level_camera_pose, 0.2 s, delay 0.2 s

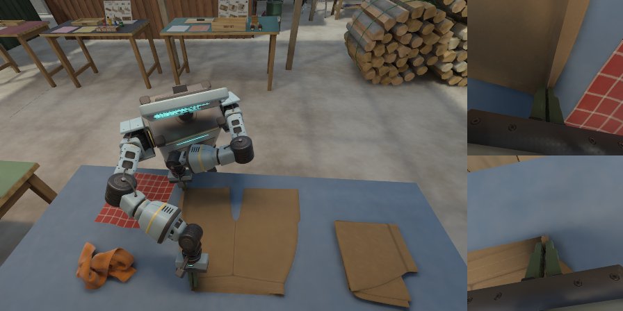R -186 912 213, -5 88 -47, -100 -3 5, 5. L -288 906 646, 1 100 -2, -100 1 -4, 2. Base. Camera 1736, -3 72 69, 100 4 0
R453728303495588453400497505005 L428727412501600498400501496002 B500500500

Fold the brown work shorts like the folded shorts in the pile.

R456722303491588454400492504004 L435715411496600498400495495003
